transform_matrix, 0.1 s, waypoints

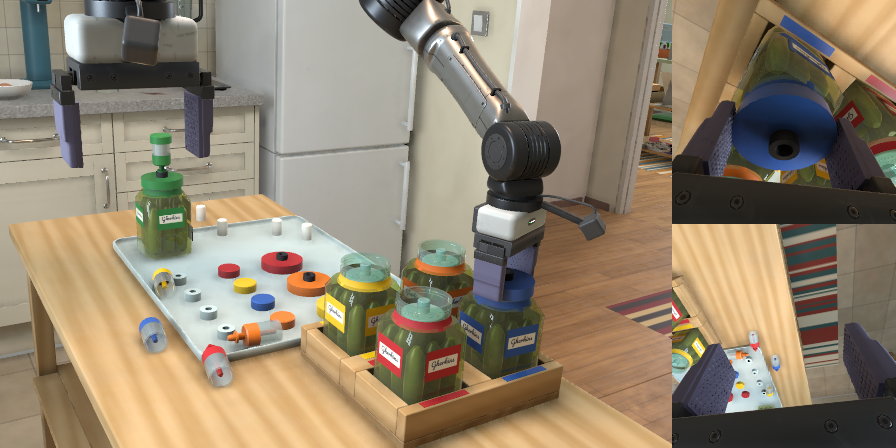R 517 10 1190, 0 0 -100, 0 -100 0, 94. L 460 498 962, 0 0 -100, 36 -93 0, 77. Base. Camera 1127 -144 1330, -82 47 -32, 49 87 4
right matrix: 1.000 -0.001 0.000 0.517 -0.001 -1.000 0.000 0.010 0.000 0.000 -1.000 1.190; gripper: 0.094
left matrix: 0.932 0.362 -0.003 0.460 0.362 -0.932 -0.001 0.498 -0.003 -0.001 -1.000 0.962; gripper: 0.077
base: 0.000 0.000 0.000

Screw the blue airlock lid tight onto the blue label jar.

right matrix: 1.000 -0.001 0.000 0.518 -0.001 -1.000 -0.001 0.009 0.000 0.001 -1.000 1.191
left matrix: 0.938 0.346 -0.001 0.462 0.346 -0.938 0.000 0.497 -0.001 0.000 -1.000 0.962; gripper: 0.088
base: -0.001 0.000 0.000
